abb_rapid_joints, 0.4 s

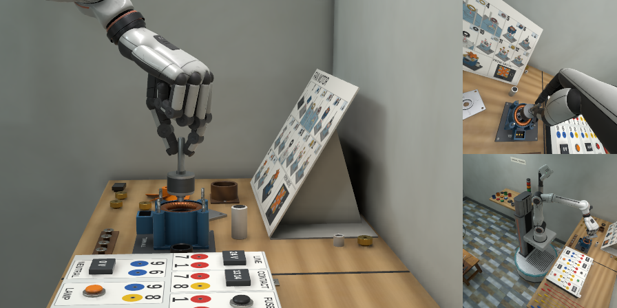R joints -24 -11 107 -45 66 30, 546 141 178, 0 0 -100, 97 -26 0, 0, tips 22 53 176, 24 81 178, 9 64 89, -15 60 79, -31 59 72. Torso joints 302. Base. Camera 672 -1045 390, -4 98 -19, 100 4 0
MoveAbsJ [-23.6,-10.9,107.5,-44.7,65.7,30.3], vmax, fine, tool0;
g_MoveTo 0.0;
Set_thumb [21.9,53.5,176.2];
Set_index [23.5,80.6,177.8];
Set_middle [9.5,64.3,88.8];
Set_ring [-14.7,60.5,79.4];
Set_little [-31.0,59.2,72.5];
Set_torso [302.4];
Set_base [0.0,0.0,0.0];

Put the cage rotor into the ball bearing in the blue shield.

MoveAbsJ [-23.7,-10.8,110.1,-44.7,62.8,32.9], vmax, fine, tool0;
Set_thumb [24.5,69.5,170.6];
Set_index [25.8,65.0,172.1];
Set_middle [9.4,64.3,88.5];
Set_ring [-14.3,60.4,79.4];
Set_little [-30.3,59.1,72.5];
Set_base [0.0,-0.2,0.0];
